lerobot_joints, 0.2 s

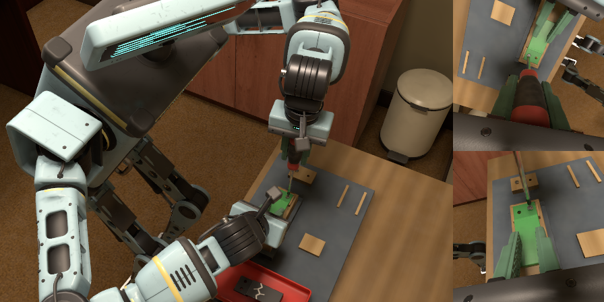R joints 109 55 -77 117 -67 50 -38, 465 -88 931, 2 79 -61, 100 -1 2, 20. L joints 142 6 -83 81 -71 102 -2, 474 -27 1059, 0 0 -100, -99 -16 0, 29. Torso joints 340. Base. Camera 652 -632 1821, -31 56 -77, 88 48 0
{"right_j1.pos": 108.6, "right_j2.pos": 54.6, "right_j3.pos": -76.7, "right_j4.pos": 117.0, "right_j5.pos": -67.2, "right_j6.pos": 50.2, "right_j7.pos": -37.7, "right_grip.pos": 18, "left_j1.pos": 142.3, "left_j2.pos": 6.4, "left_j3.pos": -82.7, "left_j4.pos": 81.3, "left_j5.pos": -70.6, "left_j6.pos": 102.0, "left_j7.pos": -2.4, "left_grip.pos": 26, "t1.pos": 340.4, "forward.pos": 0.0, "left.pos": 0.0, "turn_left.pos": 0.0}

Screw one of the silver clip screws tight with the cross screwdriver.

{"right_j1.pos": 108.6, "right_j2.pos": 54.5, "right_j3.pos": -76.9, "right_j4.pos": 117.0, "right_j5.pos": -67.5, "right_j6.pos": 50.3, "right_j7.pos": -37.6, "right_grip.pos": 18, "left_j1.pos": 144.3, "left_j2.pos": 6.6, "left_j3.pos": -85.2, "left_j4.pos": 81.4, "left_j5.pos": -68.4, "left_j6.pos": 100.1, "left_j7.pos": 27.0, "left_grip.pos": 0, "t1.pos": 340.4, "forward.pos": 0.0, "left.pos": 0.2, "turn_left.pos": 0.0}
